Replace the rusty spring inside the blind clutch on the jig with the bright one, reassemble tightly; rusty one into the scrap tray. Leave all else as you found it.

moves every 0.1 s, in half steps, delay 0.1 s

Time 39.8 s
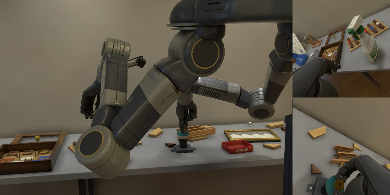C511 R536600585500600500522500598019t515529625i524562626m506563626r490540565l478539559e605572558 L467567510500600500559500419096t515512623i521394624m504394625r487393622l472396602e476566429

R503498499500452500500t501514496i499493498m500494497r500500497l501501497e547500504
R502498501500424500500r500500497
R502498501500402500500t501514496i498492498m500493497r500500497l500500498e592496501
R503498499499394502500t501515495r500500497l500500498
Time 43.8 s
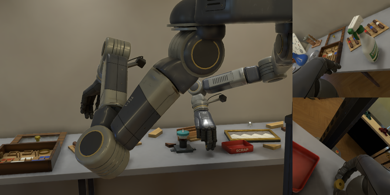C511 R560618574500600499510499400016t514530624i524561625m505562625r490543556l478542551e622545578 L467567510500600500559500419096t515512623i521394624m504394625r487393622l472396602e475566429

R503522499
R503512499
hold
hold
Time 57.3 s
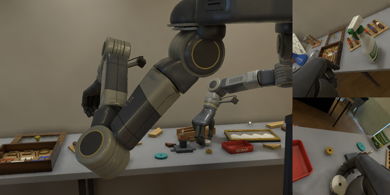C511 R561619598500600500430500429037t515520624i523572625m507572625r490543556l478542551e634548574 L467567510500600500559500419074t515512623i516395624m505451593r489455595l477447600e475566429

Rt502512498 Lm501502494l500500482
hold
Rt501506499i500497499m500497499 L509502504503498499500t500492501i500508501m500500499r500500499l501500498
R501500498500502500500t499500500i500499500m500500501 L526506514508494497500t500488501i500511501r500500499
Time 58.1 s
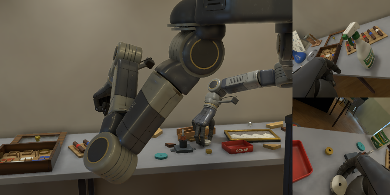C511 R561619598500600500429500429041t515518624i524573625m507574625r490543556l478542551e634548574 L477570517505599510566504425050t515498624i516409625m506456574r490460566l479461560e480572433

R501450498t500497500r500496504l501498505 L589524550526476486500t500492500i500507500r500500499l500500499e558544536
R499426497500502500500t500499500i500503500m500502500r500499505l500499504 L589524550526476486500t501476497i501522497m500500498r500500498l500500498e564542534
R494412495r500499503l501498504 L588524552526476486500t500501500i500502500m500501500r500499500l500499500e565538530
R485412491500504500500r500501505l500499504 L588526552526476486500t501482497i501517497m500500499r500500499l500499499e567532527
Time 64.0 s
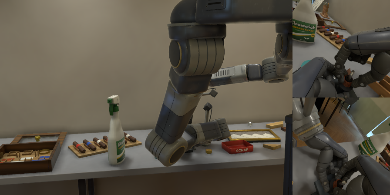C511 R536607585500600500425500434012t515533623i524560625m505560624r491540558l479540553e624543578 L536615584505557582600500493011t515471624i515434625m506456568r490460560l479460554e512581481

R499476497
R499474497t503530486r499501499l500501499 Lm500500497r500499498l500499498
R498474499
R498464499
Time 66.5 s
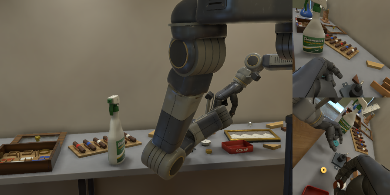C511 R582590581500600500400500506014t514532624i523560625m506561625r490543556l478542551e677534544 L535598567509565576599504485031t515485624i515422625m507456574r490460564l479461559e509586465

R538546494499536497500 L470426437475524515500r500500502e487504465
R524556496499534497500 L452438438475524515500e487504461
R512556497500530500500e505510480 L434454438475522515500e490504451
R504546497502524501500t503515496e502498496 L420466439475522515500e489502448
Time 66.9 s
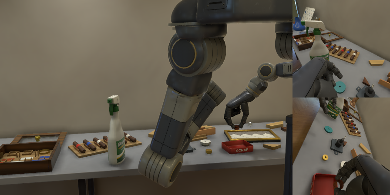C511 R589599580500600499405501530014t514532624i523560625m506561625r490543556l478542551e680537536 L529585554513577562595509469031t515485624i515422625m507456574r490460566l478461560e507586458

R501524498e500496504 L415472441474524512500e483498452
R499506497 L413474440474522512500e471492462
L411474441475522515500e457484469
L411476441475522515500e447478471
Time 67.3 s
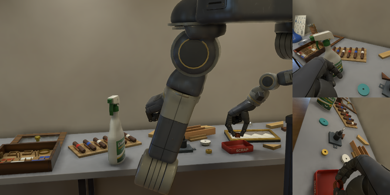C511 R589606580500600500408500540014t515531624i523560625m506561625r490543556l478542551e680537535 L511579541514588544587510451031t515485624i515422625m507456574r490460566l479461560e503586448

L413476440476522513500e440472472
L415476441476522513500
R501498498 L415474441474522514500
L415474441474524514500
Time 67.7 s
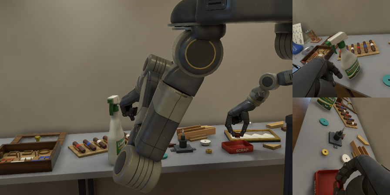C511 R589606580500600500408500540014t515531624i523560625m506561625r490543556l478542551e680537535 L489573526509597523575508434031t515485624i515422625m507456574r490460566l479461560e488578440

Rt502515495i499492497 L417476441476524513500e450456461
L422478444479520512500e457456460
L439482456482516509500
L459488470489512506500
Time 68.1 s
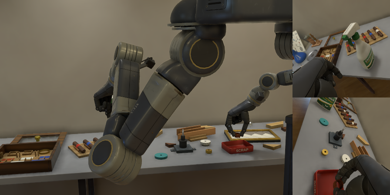C511 R589606580500600500408500540014t515532624i524560625m507561625r490543556l478542551e680537535 L471568513502600505562502422031t515485624i515422625m507456574r490460566l479461560e479570432

L481494484494506504500
L494498493
L501500498
hold
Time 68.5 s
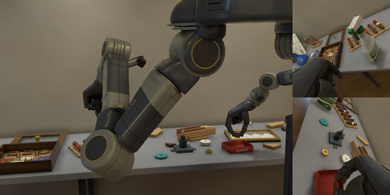C511 R589606580500600500408500540014t515532624i524560625m507561625r490543556l478542551e680537535 L467567510500600500559500419031t515485624i515422625m507456574r490460566l479461560e478568431

hold
hold
L503500499
hold
L503500499
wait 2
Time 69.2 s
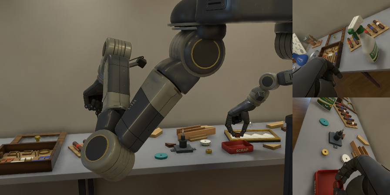C511 R589606580500600500408500540014t515532624i524560625m507561625r490543556l478542551e680537535 L467567510500600500559500419031t515485624i515422625m507456574r490460566l479461560e478568431

hold
R501512498e499490511
R503528499e495486520
R504538500e496496514
R504540500
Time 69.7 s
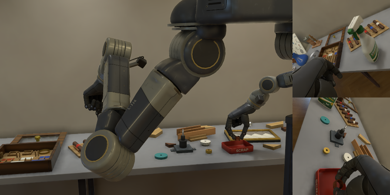C511 R590611580500600500408500540014t515532624i524560625m507561625r490543556l478542551e680535538 L467567510500600500559500419031t515485624i515422625m507456574r490460566l479461560e478568431

R501534498
R499526497
R501520498
R501516498
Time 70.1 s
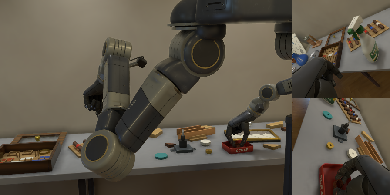C511 R590618580500600500408500540014t515532624i524560625m507561625r490543556l478542551e679539538 L467567510500600500559500419031t515485624i515422625m507456574r490460566l479461560e478568431

hold
hold
R501502498500502500500t501512496i499495498m500495498
Rt500504499i500498499m500498499
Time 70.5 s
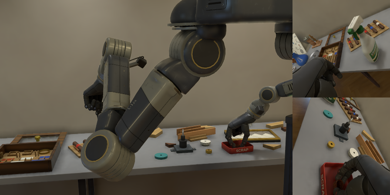C511 R590618580500600500408500540014t515531624i524560625m507561625r490543556l478542551e678539538 L467567510500600500559500419031t515485624i515422625m507456574r490460566l479461560e478568431

Rt500499500i500501500m500501500
R503498499t500498500i500502500m500502500
R503482499498504499500t500497500i500504500m500503500
R501458498500510500500m500503500
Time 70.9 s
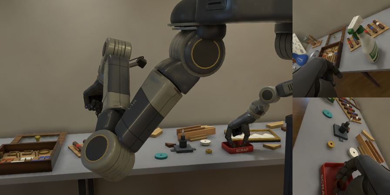C511 R590617580500600500409500541019t515528624i524562625m507563625r490543556l478542551e679539537 L467567510500600500559500419031t515485624i515422625m507456574r490460566l479461560e478568431

R502436501501516498500e512468497
R504428506500520500500i500502500m500502500r500498503l500498504e512458503
R511438523500522500500i500502500m500502500r500498506l500499503e508468502
R522454543500524500500i499502501r500499504l501498506e504482500
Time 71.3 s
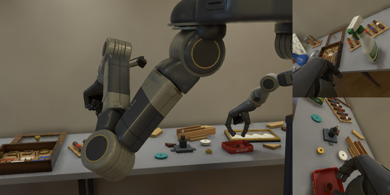C511 R591603583500600500416500554023t515527624i524565624m507566625r490541559l478541553e681532536 L467567510500600500559500419031t515485624i515422625m507456574r490460566l479461560e478568431

R530474563500526500500m500501501r500500502l500500503e498490508
R537492577500526500500r500500502l500500503
R543498588500526500500l500500502
R546498594500526500500r500500502
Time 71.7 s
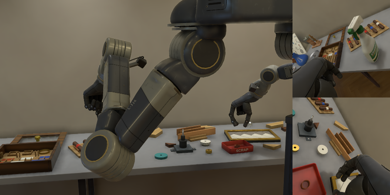C511 R599600600500600499428501570024t515527624i523566625m507567626r490541562l478540557e680531539 L467567510500600500559500419031t515485624i515422625m507456574r490460566l479461560e478568431

R547498597502526501500r500500502e486498529
R547500597503528499500r500500502l501500501e485496533
R547498597501528498500r500500502
R547498597500528500500
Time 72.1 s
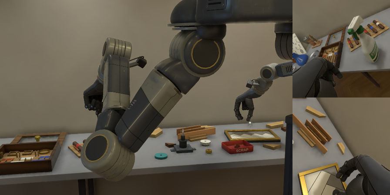C511 R609600622500600499444501583024t515527624i523566625m507567626r490541565l479540559e677531546 L467567510500600500559500419031t515485624i515422625m507456574r490460566l479461560e478568431

R546498596502528501500r500499501l500499501
R546500596503528499500r500499501
R546498596503528499500
R546498596503528499500
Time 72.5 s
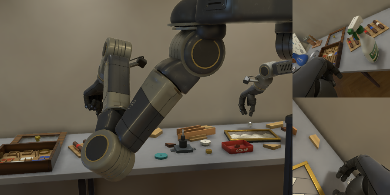C511 R619600643500600499463500593024t515527624i523566625m507567626r490540566l479539560e670533555 L467567510500600500559500419031t515485624i515422625m507456574r490460566l479461560e478568431

R544498586501526498500
R536502574500522500500
R528510557503520499500
R519522540503518499500
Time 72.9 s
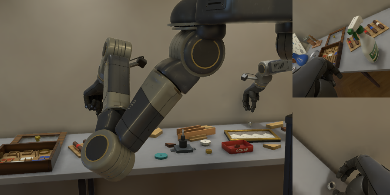C511 R627601660500600499480501598024t515527624i523566625m507567626r490540566l479539560e661534564 L467567510500600500559500419031t515485624i515422625m507456574r490460566l479461560e478568431

R510532520503514499500e475506519
R504536506501512498500e482508511
R501522498
hold
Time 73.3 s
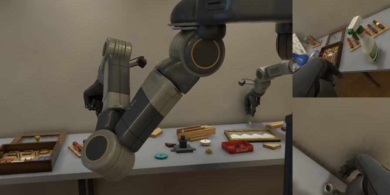C511 R629608664500600499489501599024t515527624i523566625m507567626r490540566l479539560e657536566 L467567510500600500559500419031t515485624i515422625m507456574r490460566l479461560e478568431

hold
hold
hold
R498514499502500501500t500498501i500502500m500502500
R496530498
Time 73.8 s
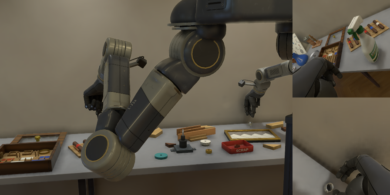C511 R629608663500600500489501599024t515527624i523566625m507567626r490540566l479539560e657536566 L467567510500600500559500419031t515485624i515422625m507456574r490460566l479461560e478568431

R495536496t500498500
R499536497
R499528497
R499520497
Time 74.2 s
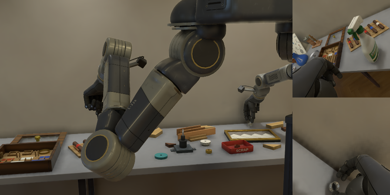C511 R628616663500600500489500599028t515525624i523568625m507569626r490540566l479539560e655541566 L467567510500600500559500419031t515485624i515422625m507456574r490460566l479461560e478568431

hold
hold
hold
hold
hold
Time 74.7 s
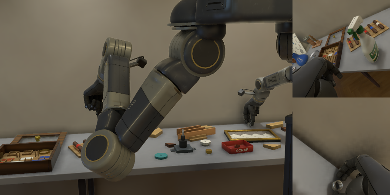C511 R628618663500600500489500599029t515525624i523568625m507569626r490540566l479539560e654542566 L467567510500600500559500419031t515485624i515422625m507456574r490460566l479461560e478568431

Re496510498
Re493526492
Re490534489
Re487534490
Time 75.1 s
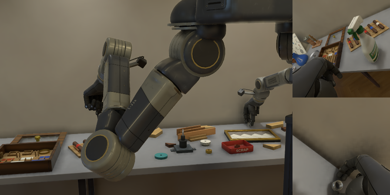C511 R628618663500600500489500599029t515525624i523568625m507569626r490540566l479539560e653547565 L467567510500600500559500419031t515485624i515422625m507456574r490460566l479461560e478568431

Re485534491
Re482534492
Re479532493
Re477530493
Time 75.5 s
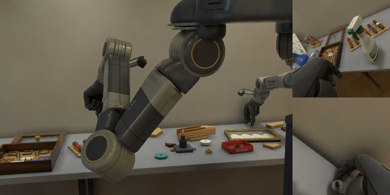C511 R628618663500600500489500599029t515525624i523568625m507569626r490540566l479539560e651553563 L467567510500600500559500419031t515485624i515422625m507456574r490460566l479461560e478569431

Re480524495
hold
hold
hold
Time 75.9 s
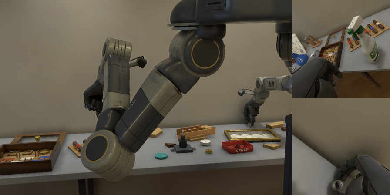C511 R628619663500600500489500599029t515525624i523568625m507569626r490540566l479539560e647557561 L467567510500600500559500419031t515485624i515422625m507456574r490460566l479461560e478569431

Rt500503500i500497500m500497500
R501498498500502500500t500505500i500495500m500494500
Ri500495500
Rt500504500i500494500m500494500
Rt500504500i500495500m500494500
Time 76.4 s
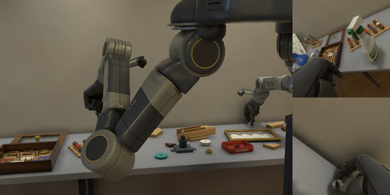C511 R628619663500600500490500599018t515529624i523563626m507563626r490540566l479539560e647557561 L467567510500600500559500419031t515485624i515422625m507456574r490460566l479461560e478568431

Rt500499500m500494500
Rt501505499i500496499m499497499
R499496497500498500500t502520494i499491497m499492496r500500498l500500498
R499478497500494500500t503528490i498489495m499490494r500500497l501500497
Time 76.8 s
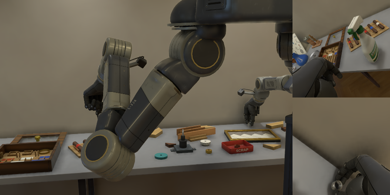C511 R628618663500600500489500599015t515530624i524560626m506559626r490540566l478539559e647557561 L467567510500600500559500419031t515485624i515422625m507456574r490460566l479461560e478568431

R501454498500492500500t502526490
R499426497500488500500i497486495m500488494r500500497l501501497
R496406494502484501500t502524491r500500497
R482402483500480500500l501500498
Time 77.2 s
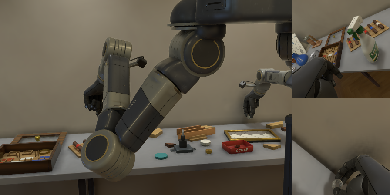C511 R627604663500600501480499598013t515532624i524561626m507559625r490540561l479540556e651554561 L467567510500600500559500419031t515485624i515422625m507456574r490460566l479461560e478568431

R466412469500476500500t502527489i497484494m499486493r500500497l500500498
R447436453500476500500t503530487i497482493m498485493l500500498e520492490
R433460440500478500500t504533485i497481492m498483492r500501497l500500498e517504483
R423482433500478500500l500501498e507518481
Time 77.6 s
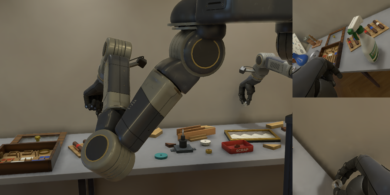C511 R619590656500600501465499594012t515532624i524560626m506559625r491540559l479540553e655552560 L467567510500600500559500419031t515485624i515422625m507456574r490460566l479461560e478568431

R418496429497480501500e500524482
R415500427497480501500r499501499e496524485
R417498428499480502500e493522486
R417498428500480500500i495481492r499501499l500501499e492518489
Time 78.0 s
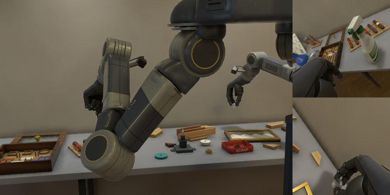C511 R598589638500600501449500586011t515533624i526560626m505558625r490541557l479541552e655558554 L467567510500600500559500419031t515485624i515422625m507456574r490460566l479461560e478568431

R417500428500480500500e487516494
R417500428499480502500e485516500
R418500429497482501500i495480492m500485492r500502499e483514503
R418498431500482500500e479512508
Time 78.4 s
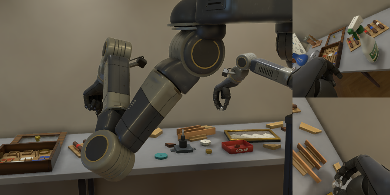C511 R580589623500600500437500578011t515533624i526560626m505558625r490542556l478542551e653562554 L467567510500600500559500419031t515485624i515422625m507456574r490460566l479461560e478569431

R416498430500480500500e475508511
R417500428500480500500e472508513
R418500429500480500500e468506516
R418498429499480502500e464504521
